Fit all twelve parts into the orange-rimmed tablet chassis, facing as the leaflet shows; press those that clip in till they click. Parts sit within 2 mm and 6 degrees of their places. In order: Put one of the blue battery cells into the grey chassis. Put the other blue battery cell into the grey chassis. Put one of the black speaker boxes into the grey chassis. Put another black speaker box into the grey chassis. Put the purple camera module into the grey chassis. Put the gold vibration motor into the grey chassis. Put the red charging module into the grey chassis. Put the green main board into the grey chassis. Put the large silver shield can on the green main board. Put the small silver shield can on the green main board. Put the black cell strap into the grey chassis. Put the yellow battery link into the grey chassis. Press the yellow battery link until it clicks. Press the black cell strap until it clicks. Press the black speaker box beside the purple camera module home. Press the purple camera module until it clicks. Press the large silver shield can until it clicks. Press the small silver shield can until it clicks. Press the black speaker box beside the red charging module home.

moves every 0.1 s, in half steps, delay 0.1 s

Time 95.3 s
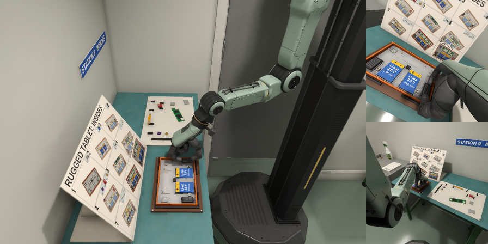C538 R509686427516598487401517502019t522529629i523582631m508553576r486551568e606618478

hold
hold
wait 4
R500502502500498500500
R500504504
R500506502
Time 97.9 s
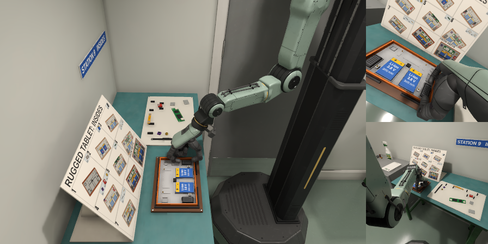C538 R509688427516598487401517501025t522525629i522587630m508553586r487548575e606618478

R494470510498502502500m500500501r500500502
R489460522494504504500t500502500i500498500m500500504r500500504
R478462547490506506500t500506500i501495500r500500504
R464472573486508508500i501492500
R457482585482510509500i501495500
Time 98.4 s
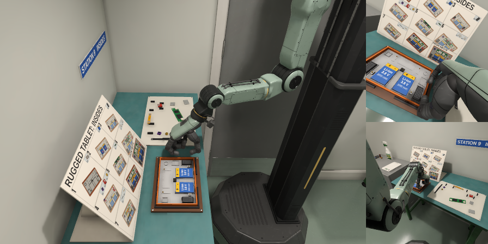C538 R506681433513597482401514503022t522528629i522585630m508552589r487548579e608618479

R457492587482512509500i501495500
R457498589484512511500i500497500
R455500589484512511500t500502499
R455504589484512511500t500503499
R457508585486512512500t500500499i500498499
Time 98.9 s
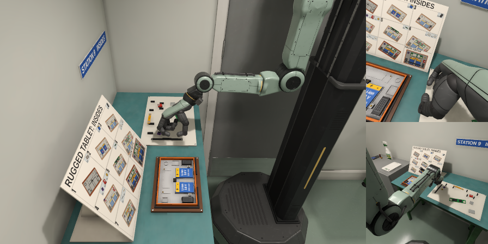C538 R494678456502593464401506511014t522532629i523578630m508553590r486548580e609618479

R464514573488510510500t500503499i501495498m500500498r500500498
R470518557492508508500t500502500i500500501m499500500r501500500
R481520537i500498500m500500499r500500499
R489520522500502502500i500502501m500500501r500500501
R496516510
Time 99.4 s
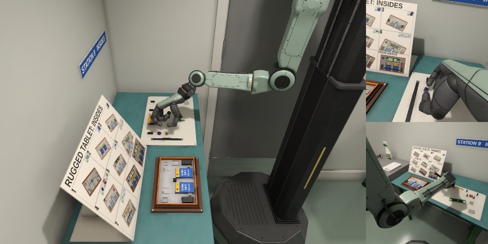C538 R484682474492589455402500518009t522536628i524576630m508553589r487548579e602618480

R498510502
hold
hold
hold
hold
hold
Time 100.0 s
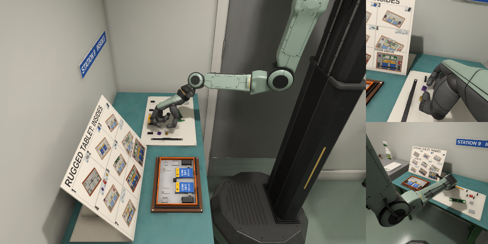C538 R484684475491589455402500519009t522536628i524577630m508553589r487548580e601618480

R496502498500502500500
R488506494500504500500
R478514489500508500500
R472522487500512500500
R480524491500510500500
R492520496
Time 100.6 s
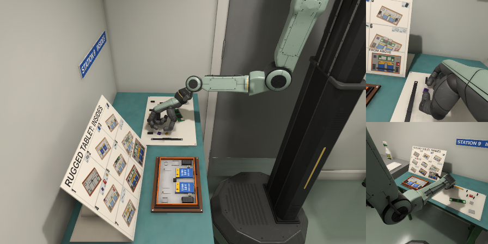C538 R479687473489589455403500524010t522536628i524577630m508553589r487548580e598617480

R498514500
R500506500
hold
hold
Rt500503500i500497500
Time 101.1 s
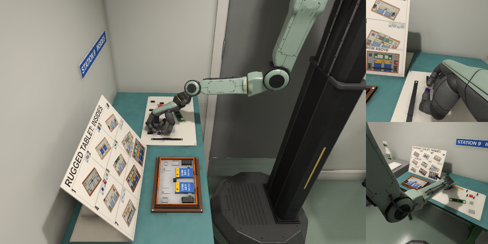C538 R478690472488589456403500526010t522536628i524577630m508553589r487548580e597617480

Rt500505500i500495500
Ri500495500
Ri501495500
Ri501495500
Rt500501500i501495500
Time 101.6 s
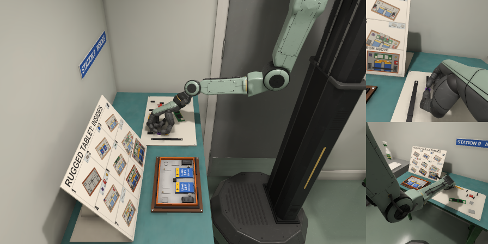C538 R478690472488589456403500526002t522540628i524571631m508553589r487548580e597617480

Rt500499500i500499499
Rt500502498i500498497m500500497r500500497
R500502500t500504498i500496497m500500496r500500496
hold
Rt501506498i501495499m500500496r500500497
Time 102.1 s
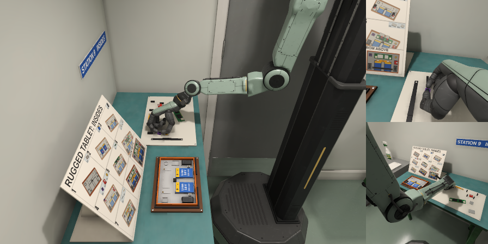C538 R478690472488589456403500526002t522539628i524569630m508553586r487549576e597617480

Ri501495498m500500496r500500497
Rm500500496r500500497
Rm500500496r500501497
Rm500500496r500501497
hold
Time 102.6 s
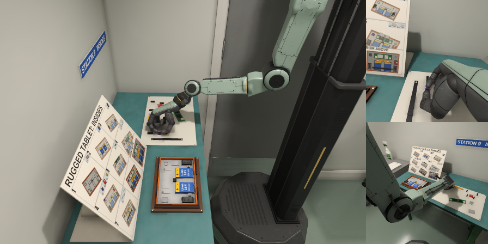C538 R478690472488589456403500526002t522540628i524569631m508553580r487549572e597617480

Rm500501497r500501497
R500498500
R500492500
R502478496i501494497m500501499r500502498
R504464486
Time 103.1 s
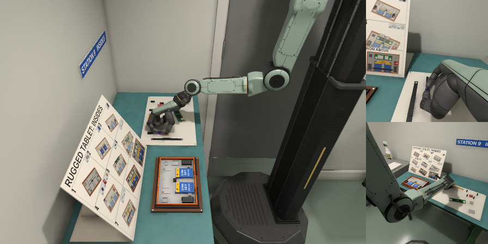C538 R478689472488589456403500526003t522540628i524569631m508554576r487550568e597617480

R507460466500496502500
R510462440500494504500
R515470420500492504500
R515480412500492504500
R515488410500492504500
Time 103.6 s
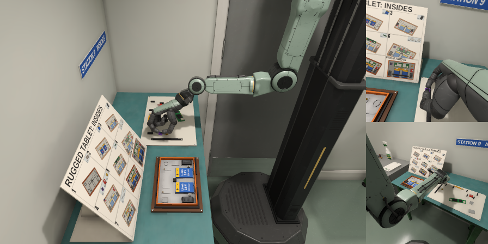C538 R481679458487589456402497522003t522540629i524569631m508555576r487552567e603618479

R515492408500490504500
R511492408500490504500
R511496408500490504500
R511498408498492506500
R511498408498492506500
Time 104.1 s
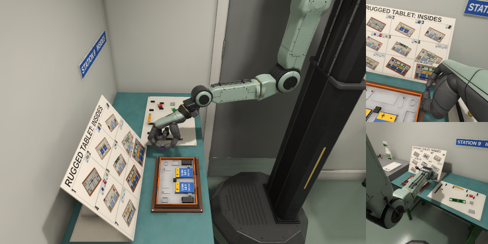C538 R485678432488589456401493513003t522540629i524569631m508555576r487552567e605618478

R509500408500490504500
R509502408500490504500
R509502408500490504500
R509504408500492504500
R509508408498492504500
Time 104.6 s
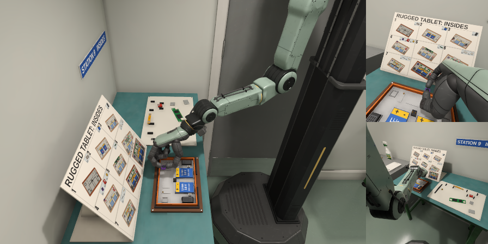C538 R487678406487589455401488505003t522540629i524569631m508555576r487552567e600617475

R509512410498492504500
R509516420500492504500
R508520434
R505524454498498502500
R503524474
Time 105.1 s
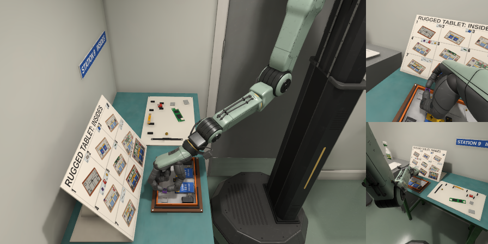C538 R489682385487588454401485499003t522540629i524569631m508555576r487552567e592616467

R502520490
R500512498
R500508502
hold
hold
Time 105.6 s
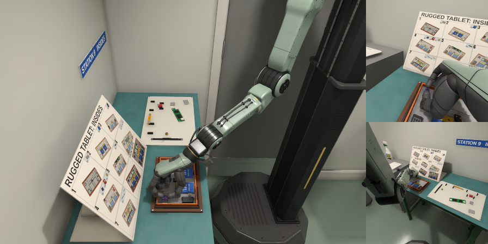C538 R490687382487588454401485499003t522540629i524569631m508555576r487552567e590615465

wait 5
R500502498
R500504496500500498500
R500504498
R500506500
R500508500
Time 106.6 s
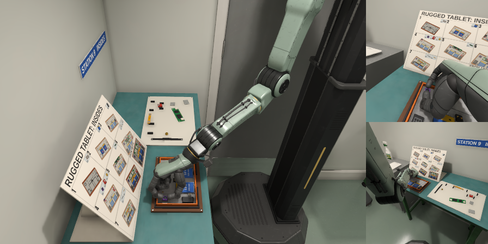C538 R490687382488588454401486499003t522540629i524569631m508555576r487552567e589615465

R500506500t501505498i501496498
Rt500502499i500499499
Rt500499500i500501500
hold
Rt500498500i500501500
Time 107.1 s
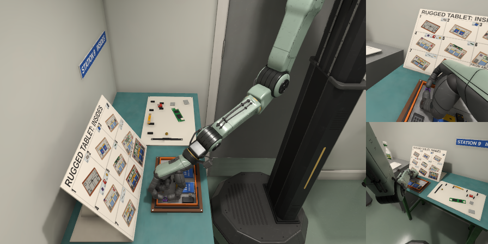C538 R490688382488588454401486499003t523540628i524570631m508555576r487552567e589615464

Rt500497500i499505500m500499504r500498504
Rt500499500i499504500m500499507r500497507
Rm500500507r500497509
Rt500501500m500500507r500498507
Rm500500503r500499505
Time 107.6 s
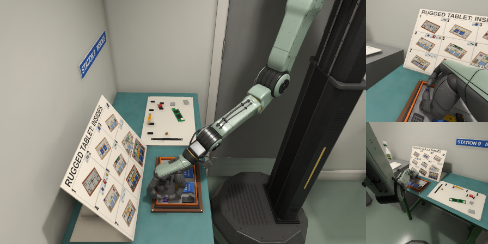C538 R490688382488588454401486499007t522537629i524574631m508554582r487549574e589615464

Rm500500503r500500503
Rm500500502
Rm500500502
Rm500500502r500500501
R500494500
R500486502m500499502
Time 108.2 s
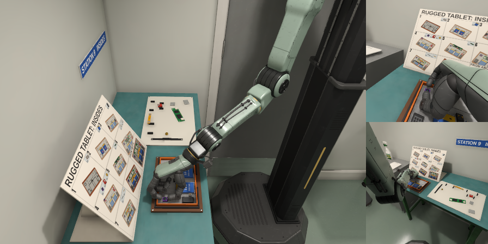C538 R490688382488588454401486499007t522538628i524574631m508553588r487548580e589615464

R500472510
R501460522t500498500i500502499
R502460548500498498500
R502468574500498496500t500499500i500501500
R501476588500500496500
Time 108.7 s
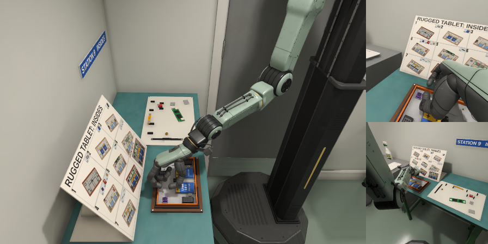C538 R490680390489588454401487499008t522537628i524576630m508552590r487548580e593616469

R501484594500500496500
R501490594500500496500
R501494592502500494500
R501496592502500494500
R499498594500498496500
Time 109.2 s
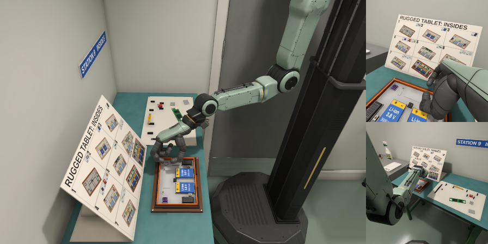C538 R491676416493589454400491498008t522537628i524576631m508552590r487548580e603618477

R501500594500498496500
R501500594502500496500
R501502594502500496500
R501504594502500494500
R499504594502500494500
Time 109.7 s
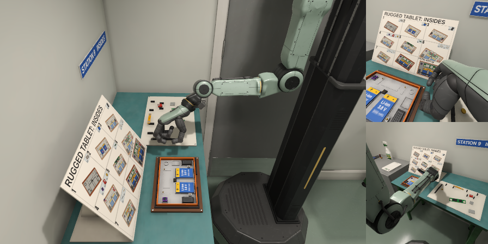C538 R491676442497589454400495497008t522537628i524576631m508552590r487548580e608618479

R499506594502500496500
R501510594502500496500
R501514590502500494500
R500518576
R500522560
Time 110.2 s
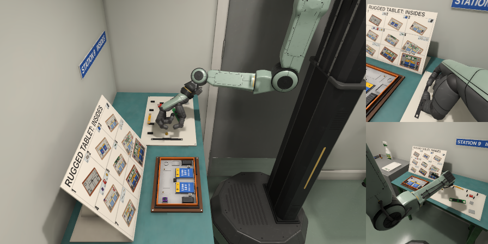C538 R492678467501589454400499497008t522537628i524576631m508552590r487548580e605618479

R501524540
R501522522
R500516510
R498510502
hold
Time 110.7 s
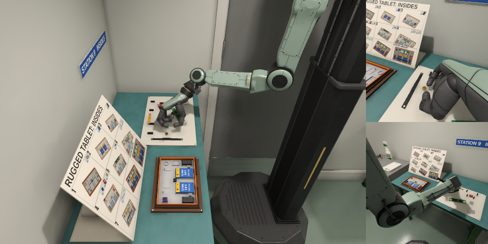C538 R492684475501589455400500497008t522537628i524576631m508552590r487548580e601618480

R500502500
hold
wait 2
R494502496500498500500
R488506492500496500500
R480514485500494500500
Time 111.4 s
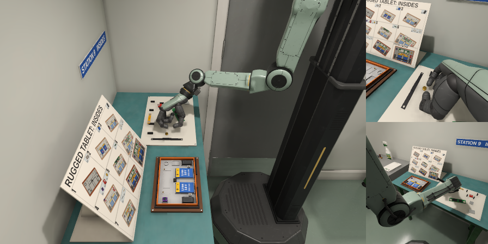C538 R491685475501589455400500496008t522537628i524576631m508552590r487548580e601618480

R477522483500492498500
R480522487500494500500
R492520494
R500512500500498500500
R502506500
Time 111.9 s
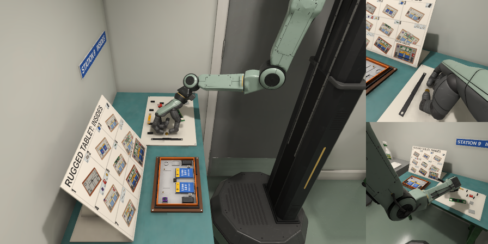C538 R487690472504589455400500491008t522537628i524576631m508552590r487548580e594617482

hold
hold
Rt500501500i500498500
Rt500505500i501495500
hold
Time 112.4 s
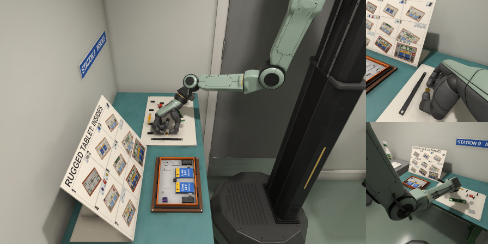C538 R487691472504589455400500491007t522537628i524575631m508552590r487548580e594617482

Rt500503500i501495500
Rt500502500i500495500
Rt500502500i500495500
Rt500498500i500499500
Rt500501499i500498498m500500499r500500499
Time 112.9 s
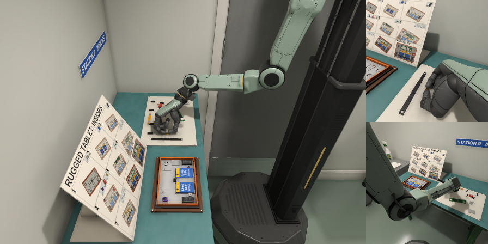C538 R487690472504589455400500491000t522541629i524568631m508552590r487548580e594617482

Rt500504497i501496497m500500496r500500496
Rt500507497i501494497
Rm500500496r500500496
Rm500500496r500500497
Rm500500496r500500497
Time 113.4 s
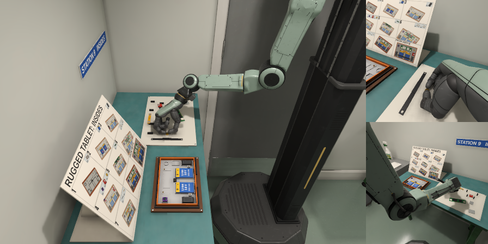C538 R487691472504589455400500491000t522541629i524568631m508552585r487548575e594617482

Rm500500496r500500497
Rm500500496r500501497
hold
Rm500500497r500501497
hold
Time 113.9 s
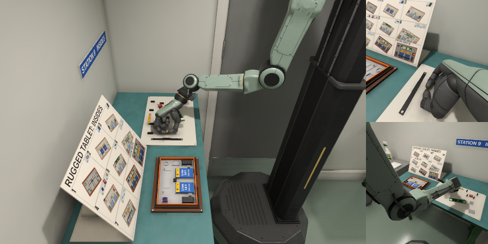C538 R487691472504589455400500491000t522541629i524568631m508553579r487549571e594617482

R500494500m500501498r500501498
R500486500
R500474492500502500500t501506497m500501499r500502499
R501464480500502502500
R501464456500502504500
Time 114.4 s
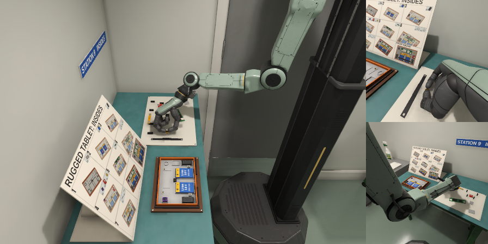C538 R487686471504589455400500492001t522541629i524568631m508554576r487551568e595617482

R502470430500502504500
R505482418500502506500
R503490414498504506500
R505496414498504506500
R503500414498504508500
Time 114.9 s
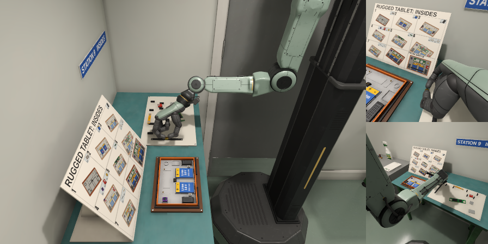C538 R487680450498589455400496494001t522541629i524568631m508554576r487552568e602618479

R505504414498504508500
R505508416500504506500
R502512428500502504500
R502516444498502504500
R501520466
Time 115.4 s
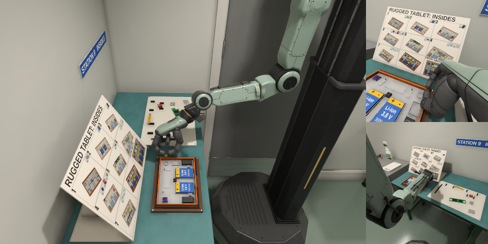C538 R488682428492589455401490497001t522541629i524568631m508554576r487552568e604618478

R501522484
R500516496
R500510500
R500506500
hold
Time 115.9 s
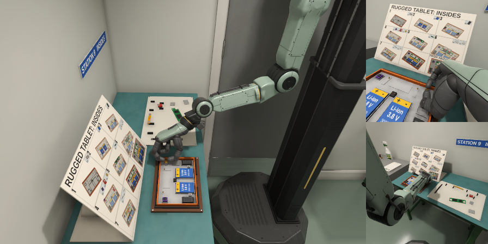C538 R488687425491589455401489498001t522541629i524568631m508554576r487552568e603618478

hold
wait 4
R502500500
R502502502
R502504502
R502506500
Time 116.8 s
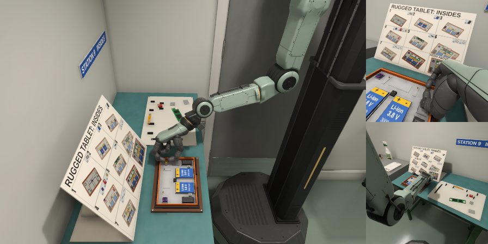C538 R488687425491589455401489498001t522541629i524568631m508554576r487552568e603618478

R500506500
R500506500t501505498i501495498
Rt500502499i500498499
Rt500499500i500501500
R500500500
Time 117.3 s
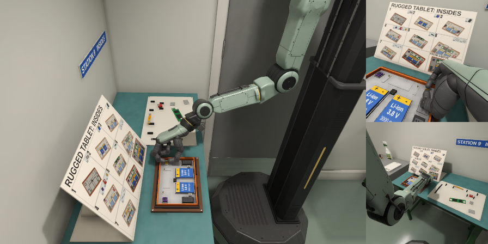C538 R489689425491589455401489498001t522541629i524568631m508554576r487552568e603618478

Rt500498500i500502500
Rt500497500i499505500m500499504r500498504
Rt500498500m500500507r500497507
Rt500500501m500500507r500497508
Rt500501500i500502500m500499506r500499505
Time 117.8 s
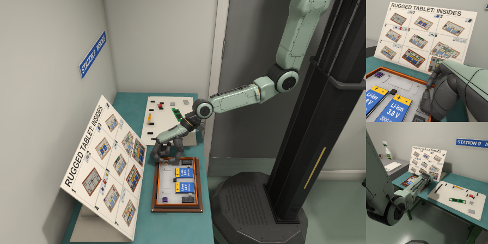C538 R489689425491589455401489498006t522538629i524573631m508553581r487549573e603618478

hold
Rm500500502
Rm500500501
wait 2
R500494500
R500486502
R500472510500502500500m500500501r500500501
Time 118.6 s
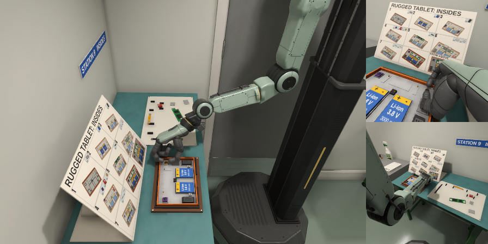C538 R489688425491589455401489498005t522539629i524574631m508552586r487549577e603618478

R499460524500506500500t500501500i500498500m500500503r500500503
R500460552500514500500t500505500i500495500
R499468578500520498500
R499480592500522496500i501496500
R497486594498524498500t500500499i500498499
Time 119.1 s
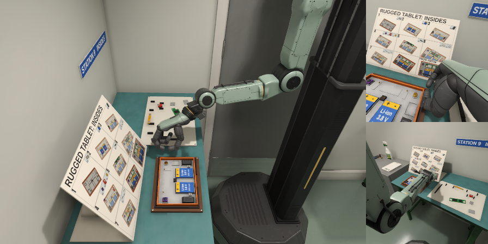C538 R489679436488589456401490508000t522543629i524570631m508552589r487549579e609618479

R497492596498524498500t500502498i500496498m500500497r500500498
R497494596500526496500t500501500i500499500m500500501r500500501
R499496596500526496500t500500501i500499500m500500501r500499500
R499498598500526498500i500501501r500500501
R499498598500528498500t500500501
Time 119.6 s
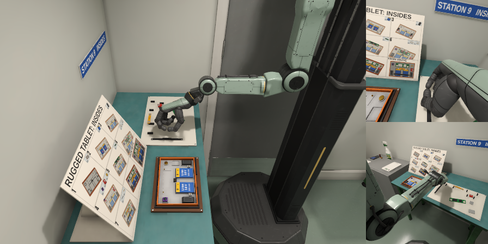C538 R488676463480588458405493531000t522545628i525567630m508552589r487548579e614617478

R499500596500528496500
R497502596500526496500
R497502598498526498500
R497502598498528498500
R497504598500528498500
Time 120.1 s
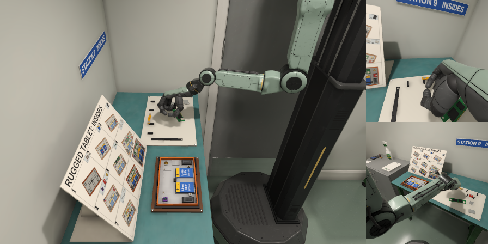C538 R487676490472588462415497553000t522544629i525568630m508552589r487549580e613617477

R499506596500526498500
R499506596500524498500
R497510598500524498500
R497514594498522498500
R497518582500516498500
